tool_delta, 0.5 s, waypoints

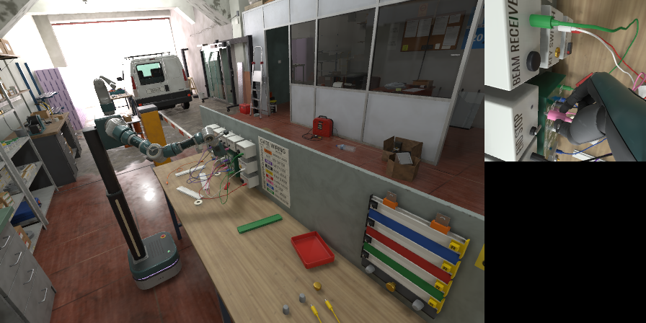R -177 593 1432, 16 36 92, 22 89 -39, 3, tips 16 34 124, 16 59 126, 7 45 64, -10 43 57, -22 42 52. Base. Camera 1763, -5 44 90, 99 11 0

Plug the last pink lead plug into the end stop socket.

R506501508499500500497t501506499i501495499m500499500r500500501l501499501 B500500500
